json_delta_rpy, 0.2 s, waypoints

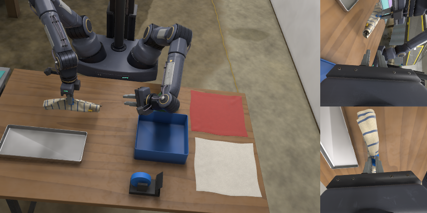R 499 -156 122, 3 0 -100, -100 2 -3, 10. L 516 94 180, -43 -76 -48, -48 -26 84, 20. Base. Camera 1541 139 1248, -68 7 -73, -3 99 12

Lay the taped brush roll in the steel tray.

{"right": {"position": {"x": 25.4, "y": -20.7, "z": 3.2}, "rotation": {"roll": 0.1, "pitch": -0.6, "yaw": -0.5}, "grip": 0.08}, "left": {"position": {"x": -0.1, "y": 0.1, "z": -0.1}, "rotation": {"roll": 0.0, "pitch": -0.1, "yaw": 0.0}}}
